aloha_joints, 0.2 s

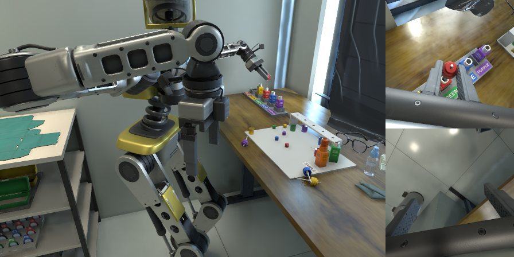R joints 33 102 -15 128 -71 98 -146, 282 -370 287, 0 0 -100, 0 100 0, 110. L joints 126 128 -111 75 -68 70 -68, 243 671 152, 75 -14 -65, -18 -98 1, 24. Torso joints 387. Base. Camera 451 -810 569, -36 82 -44, 92 38 -3
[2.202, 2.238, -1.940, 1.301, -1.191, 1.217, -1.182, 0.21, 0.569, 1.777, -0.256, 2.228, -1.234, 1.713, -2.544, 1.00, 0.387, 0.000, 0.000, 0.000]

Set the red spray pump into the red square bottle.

[2.240, 2.251, -2.011, 1.268, -1.180, 1.180, -1.242, 0.01, 0.568, 1.777, -0.255, 2.228, -1.234, 1.713, -2.544, 1.00, 0.387, 0.000, 0.000, 0.000]
